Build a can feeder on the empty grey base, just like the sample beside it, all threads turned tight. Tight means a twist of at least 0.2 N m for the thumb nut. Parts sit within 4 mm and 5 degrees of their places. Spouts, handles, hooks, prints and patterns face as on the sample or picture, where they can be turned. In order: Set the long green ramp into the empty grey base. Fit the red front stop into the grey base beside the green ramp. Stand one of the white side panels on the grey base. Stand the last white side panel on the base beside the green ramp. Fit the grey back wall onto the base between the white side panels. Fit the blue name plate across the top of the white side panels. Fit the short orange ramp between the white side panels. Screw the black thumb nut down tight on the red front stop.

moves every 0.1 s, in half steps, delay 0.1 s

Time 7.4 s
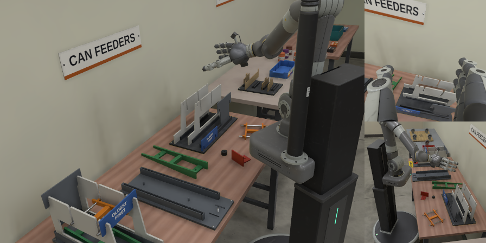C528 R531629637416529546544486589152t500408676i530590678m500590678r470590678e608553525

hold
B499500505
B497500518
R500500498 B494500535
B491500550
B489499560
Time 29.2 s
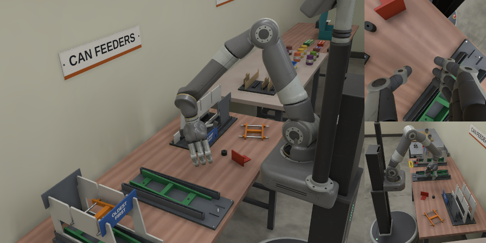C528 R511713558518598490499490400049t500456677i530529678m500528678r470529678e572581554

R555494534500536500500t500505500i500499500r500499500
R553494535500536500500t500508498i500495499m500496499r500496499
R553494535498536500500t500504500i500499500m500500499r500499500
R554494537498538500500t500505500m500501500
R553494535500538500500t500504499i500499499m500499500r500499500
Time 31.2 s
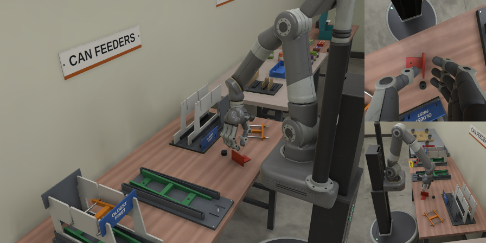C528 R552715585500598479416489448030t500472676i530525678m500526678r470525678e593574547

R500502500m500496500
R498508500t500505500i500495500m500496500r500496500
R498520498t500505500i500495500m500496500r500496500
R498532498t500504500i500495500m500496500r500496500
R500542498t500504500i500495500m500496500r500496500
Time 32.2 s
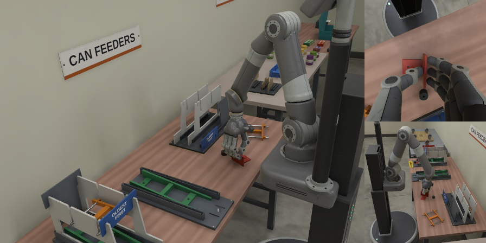C528 R552730585500598480416489447008t500483676i530512678m500515678r470514678e588578559

Rt500499500i500495500m500496500r500495500
Rt500499500i500500499m500496500r500501500
Ri500501499m500496500
Rm500495500r500501500
Rt500511496i500493498m500496498r500493498
Rt500522489i500487495m500490495r500486495
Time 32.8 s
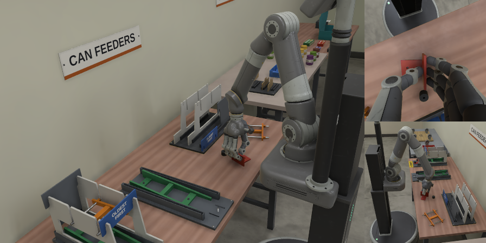C528 R552730585499598480416489447004t500483676i530511678m500510678r470513678e587579560

Rt500530484i500483493m500485492r500483493
R500496500
R498488498
R492470491500504500500
R484454479500510500500
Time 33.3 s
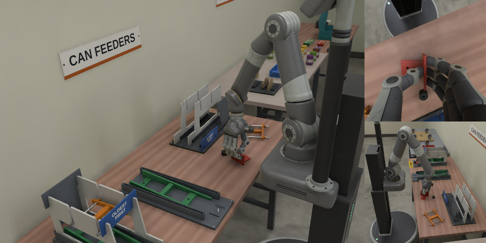C528 R552729584499598480415489448000t500486675i530508677m500509677r470510678e587578559

R468452459500518500500
R454458441498526500500
R446468429498532500500
R444478421500536500500
R446484417500536500500
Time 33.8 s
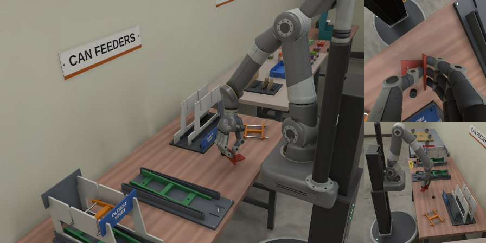C528 R540717570495598481406489469000t500486675i530508677m500509677r470510678e592574544

R445484415498536500500
R447484412498536502500
R451484412498538502500
R455482411498538502500
R457484410498536502500
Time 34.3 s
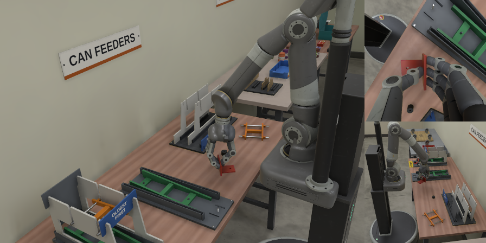C528 R527714548489598484401489500000t500486675i530508677m500509677r470510678e595572533

R460484408498536500500
R462484407498536500500
R465488411498536502500
R470494414498534502500
R475510423498530500500
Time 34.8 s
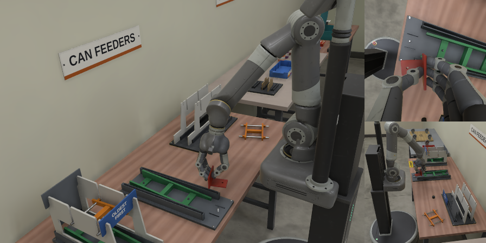C528 R516710523484598489407489534000t500486675i530508677m500509677r470510678e597572527

R479526433498526500500
R484540450498520500500
R492546467498514502500
R497538482
R499522494
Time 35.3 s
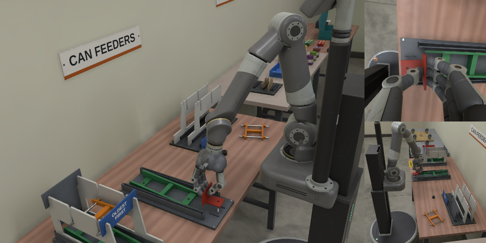C528 R511718507482598492416489554000t500486675i530508677m500509677r470510678e584574532

R500510498
hold
hold
hold
R500502502500504500500
R498506502
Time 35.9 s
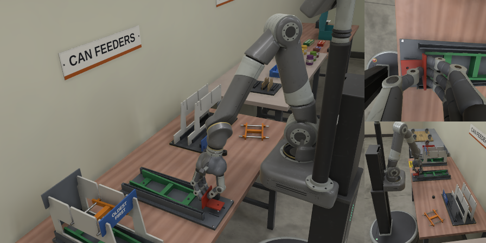C528 R510720506481598492417488554000t500486675i530508677m500509677r470510678e581575533

R498508500498504498500
R498508500498504498500
R500508500500502500500
R500508500
R502506502
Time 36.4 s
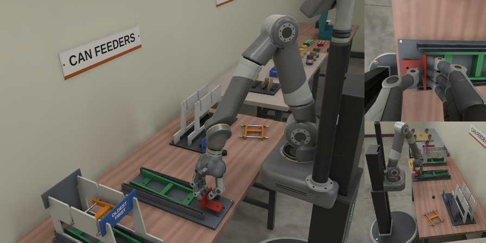C528 R510723506481598492418489557000t500486675i530508677m500509677r470510678e578576533

R503504504t500527485i500484492
R502508502
R502512500
R500514498
R500512498
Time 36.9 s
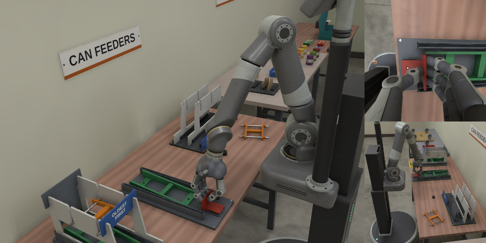C528 R510725507481598492418489557000t500486675i530508677m500509677r470510678e576576533

R500510498
R500508500
hold
hold
hold
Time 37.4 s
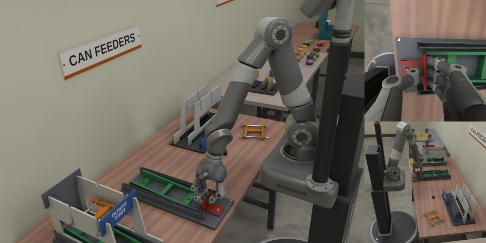C528 R510728506481598492418489557000t500486675i530508677m500509677r470510678e573577533

Rt500514494i500492497m500493497r500492497
R500498500t500500499i500499500m500499500r500499500
R500492500t500499500i500501500m500501500r500501500
R500486500t500498500i500503500m500503500r500503500
R501468504500502500500t500498500i500504500m500504500r500504500
R501448514t500492500i500511500m500510500r500510500
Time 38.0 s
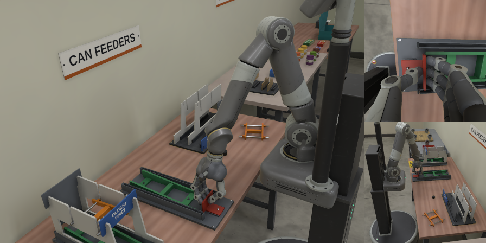C528 R511726506481598492418489557005t500483675i530510678m500511678r470512678e575576533

R502436534504500497500t500488500i500514500m500513500r500513500
R504436556505500495500t500491500i500512500m500511500
R504448577507500495500
R505460591509498494500
R506466599509498492500
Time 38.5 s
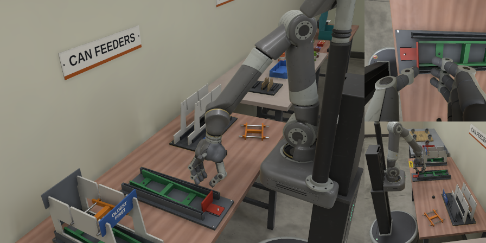C528 R511710518483598496419488557029t500472675i530525678m500525678r470525678e593573529

R507468602509500492500
R507470604511500492500
R507470604511500492500
R507470602511500492500
R507470602511500494500
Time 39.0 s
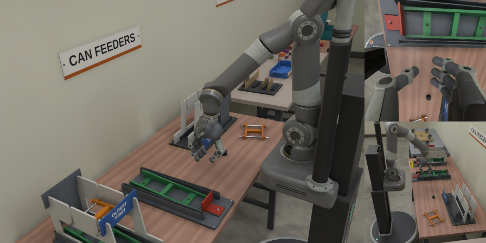C528 R514701546489599503417489555031t500472675i530526678m500526678r470526678e597572528

R507470602511500494500
R507470604513500492500
R507472604513500492500
R507472602511500494500
R507470602511500494500
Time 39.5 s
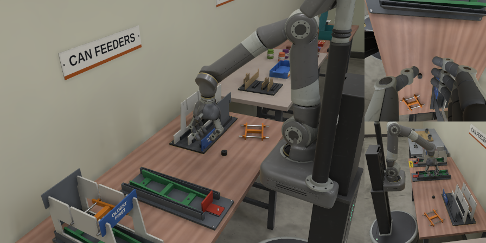C528 R516693575496599512416490554031t500472675i530526678m500526678r470526678e596572532

R507470600511500494500
R507472600511500494500
R507470602511500494500
R507470600511500494500
R507470600511500494500
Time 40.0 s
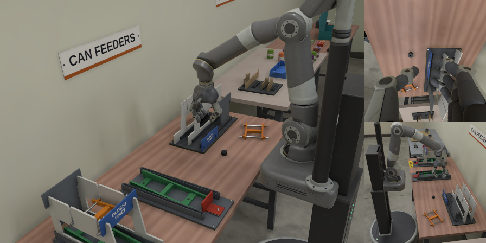C528 R518684603501598521416490553031t500472675i530526678m500526678r470526678e592573540

R507470600511500494500
R505470601511498494500
R507470600511500494500
R507470600511500494500
R507470600511498494500
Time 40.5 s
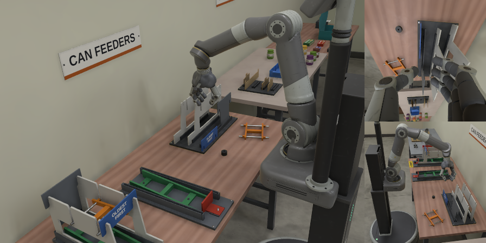C528 R520676631507595530415490551031t500472675i530526678m500526678r470526678e586576550

R507472600511500494500
R507474600511500496500
R506482599511500496500
R506500586511498494500
R505522572509498494500
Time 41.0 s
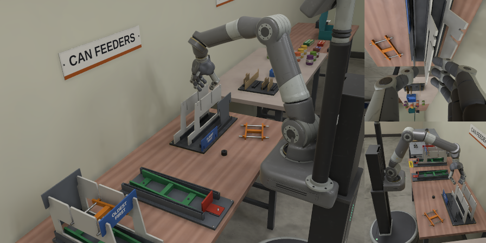C528 R523669660512592538414490550031t500472675i530526678m500526678r470526678e579581563

R503538550
R501544528504500499500
R500532512
R500516502
hold
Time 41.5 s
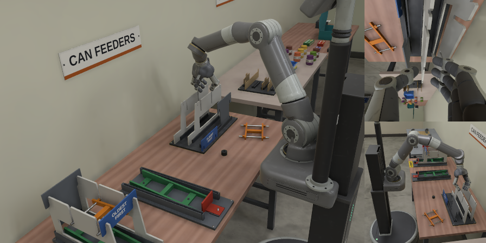C528 R524677672515590542414491549031t500472675i530526678m500526678r470526678e575587571

hold
hold
hold
hold
R498504498t500504500i500496500m500496500r500495500
R496510499502500502500
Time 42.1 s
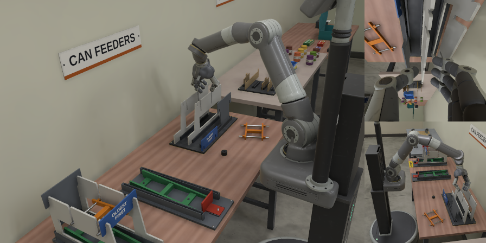C528 R524678672514589542414490549030t500472675i530525678m500525678r470526678e575587571

R494522499i500496500m500496500r500495500
R494536499t500504500i500496500m500496500r500495500
R496548499500498500500t500504500i500496500m500496500r500495500
R498552498i500496500m500496500r500495500
R500548498t500504500i500496500m500496500r500495500
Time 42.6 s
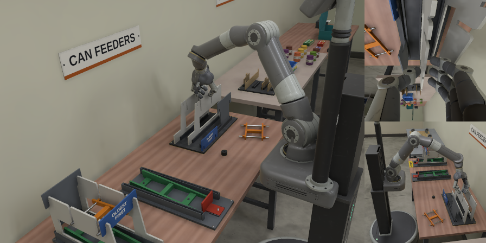C528 R522687672514589543413490549018t500478675i530519678m500519678r470518678e573588572

R500542500t500504500i500496500m500496500r500495500
R500526502i500496500m500496500r500495500
R500512500t500504500i500496500m500496500r500495500
Ri500496500m500496500r500495500
Rt500504500i500496500m500495500r500495499
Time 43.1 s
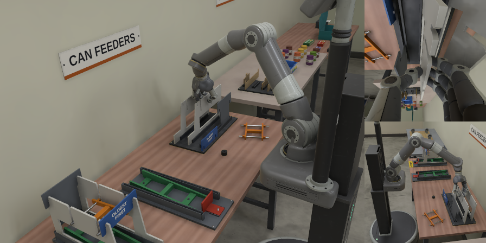C528 R522695672513589543413489549007t500483675i530513678m500513678r470511678e571590575

Rt500499500i500496500m500495500r500500499
Ri500496500m500495500
Rt500506498i500498499m500498499r500496499
Rt500519492i500493496m500493496r500490496
Rt500529486i500488494m500488494r500485494
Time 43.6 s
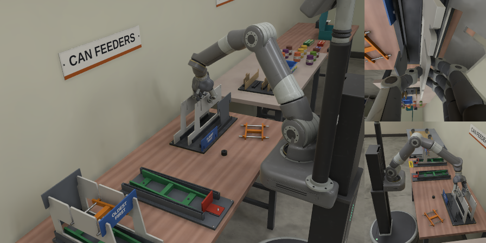C528 R522695672513589543413489548003t500483676i530509678m500509678r470509678e571590575

R502496500t500529484i500486494m500485493r500484493
R500486500i500486494r500483493
R500462500
R500438498r500483492
R499414494
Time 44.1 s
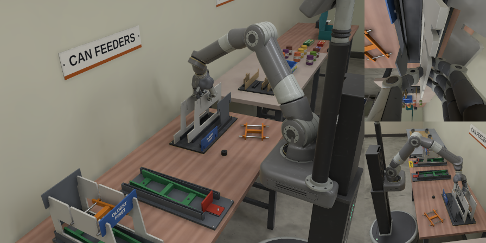C528 R522690672513589543413490548000t500485675i530509677m500509678r470508678e572589574

R499402492500498500500
R496400491
R495402487500496500500
R492404479500494500500
R489404472500492500500
